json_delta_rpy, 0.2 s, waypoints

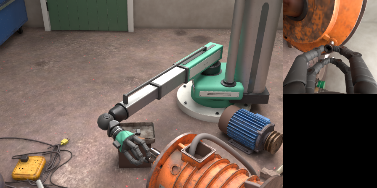R 406 904 287, -71 67 -23, -20 12 97, 17, tips 19 -19 147, 18 13 144, -18 5 143, -18 -5 143. Camera 349 1907 1184, 6 -86 -51, -100 -6 -1

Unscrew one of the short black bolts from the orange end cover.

{"arm": {"position": {"x": -3.6, "y": -0.4, "z": 4.8}, "rotation": {"roll": 19.2, "pitch": -17.0, "yaw": 2.9}, "grip": 0.01, "thumb": {"thumb_x": -0.8, "thumb_y": 25.4, "thumb_z": -12.3}, "index": {"index_x": 0.0, "index_y": -31.9, "index_z": -15.9}, "middle": {"middle_x": 0.0, "middle_y": -24.9, "middle_z": -15.1}, "ring": {"ring_x": 0.0, "ring_y": 25.2, "ring_z": -16.3}}}
